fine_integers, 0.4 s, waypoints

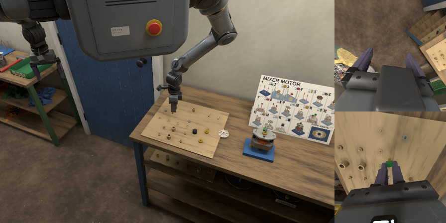R 291 -211 81, 0 0 -100, 94 -34 0, 17. L 318 389 385, 0 0 -100, 0 -100 0, 94. Base. Camera -754 51 995, 74 -16 -66, -22 -98 -1
29101,-21104,8077,-25692,-18078,12,1690,31772,38873,38476,31415,-8,3,9400,0,0,0

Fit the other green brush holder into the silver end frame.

25079,-25326,18077,-27840,-14591,-50,1189,31785,38850,38507,31415,-8,1,9400,0,-4,-1
